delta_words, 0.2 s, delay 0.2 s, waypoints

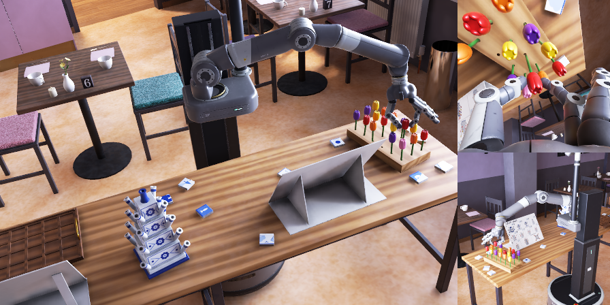R 610 1124 1587, 15 95 -28, 94 -22 -24, 23, tips 0 -25 175, 30 114 166, 0 22 177, -30 115 165. Base. Camera 1296, -6 60 80, 99 10 0

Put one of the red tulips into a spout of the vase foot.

R left 6 up 55 tipleft 1 close 14t500509497i500492505m500487496r500492505 B500500500
